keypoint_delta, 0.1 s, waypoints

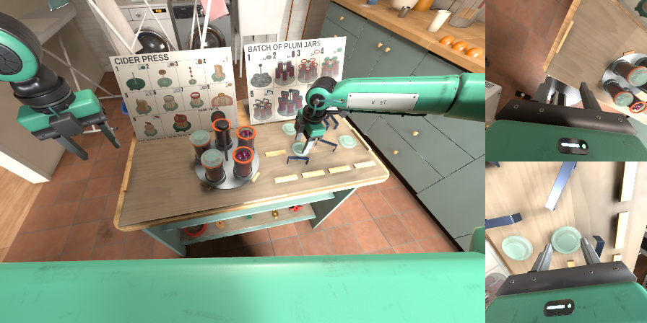R 220 494 453, 0 100 0, 20 0 -98, 58. L -328 310 272, 0 100 0, 85 0 52, 57. Camera 539, 0 80 60, 100 0 0

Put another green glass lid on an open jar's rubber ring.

R500506501500500498500500498 L499500501501501498500501499
